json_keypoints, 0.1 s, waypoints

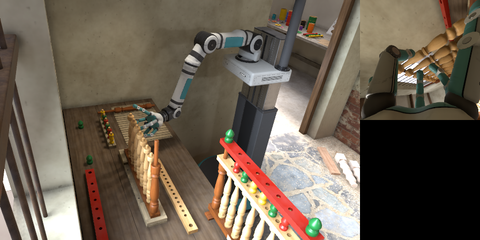R 809 229 189, 91 42 -4, -42 91 2, 46, tips 0 -31 147, 113 -37 129, 18 25 147, -18 25 147, -112 -37 129. Base. Camera 1140 1407 1004, -36 -77 -52, -92 38 7
{"arm": {"points": [699.7, 178.9, 194.4, 822.4, 199.1, 188.6, 794.9, 259.1, 190.1], "thumb": [0.0, -31.3, 146.9], "index": [112.8, -36.8, 129.2], "middle": [17.8, 24.8, 146.5], "ring": [-18.3, 25.2, 146.6], "little": [-112.4, -36.7, 129.5]}, "base": [0.0, 0.0, 0.000]}

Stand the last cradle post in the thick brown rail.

{"arm": {"points": [689.8, 161.6, 192.7, 812.7, 182.3, 188.9, 783.7, 243.7, 190.2], "thumb": [0.0, -32.3, 146.9], "index": [113.1, -37.1, 128.8], "middle": [17.9, 25.1, 146.5], "ring": [-18.3, 25.6, 146.6], "little": [-111.9, -36.4, 129.9]}, "base": [-0.2, -0.2, 0.000]}
